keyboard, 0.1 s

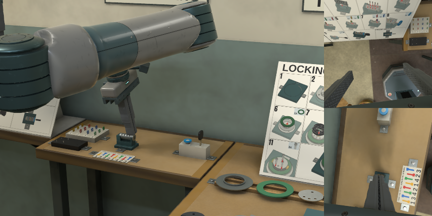R -98 536 1456, 17 97 15, -42 21 -88, 1. L -524 284 1528, 0 100 0, 94 0 -35, 128. Camera 590, -1 31 95, 100 2 0

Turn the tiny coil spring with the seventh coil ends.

R> s1 i3 l1 x1
